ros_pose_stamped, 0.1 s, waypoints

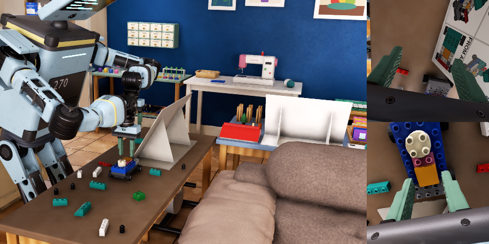R 394 -31 91, 1 0 -100, -100 0 -1, 39. L 330 147 158, 0 0 -100, 100 1 0, 70. Base. Camera 1056 -1364 655, -29 92 -28, 95 31 4
right_pose: {position: {x: 0.3941, y: -0.0306, z: 0.0912}, orientation: {x: -0.707, y: 0.707, z: -0.003, w: 0.002}}
right_gripper: {position: 0.0386}
left_pose: {position: {x: 0.3300, y: 0.1475, z: 0.1581}, orientation: {x: -0.705, y: -0.709, z: 0.003, w: 0.000}}
left_gripper: {position: 0.0703}
base: {forward: 0.0000, left: 0.0000, turn_left: 0.000}

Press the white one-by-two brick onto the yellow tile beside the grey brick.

right_pose: {position: {x: 0.3792, y: -0.0407, z: 0.1082}, orientation: {x: -0.660, y: 0.752, z: -0.003, w: 0.002}}
right_gripper: {position: 0.0456}
left_pose: {position: {x: 0.3298, y: 0.1475, z: 0.1577}, orientation: {x: -0.708, y: -0.707, z: 0.003, w: 0.000}}
left_gripper: {position: 0.0697}
base: {forward: -0.0005, left: 0.0001, turn_left: 0.000}
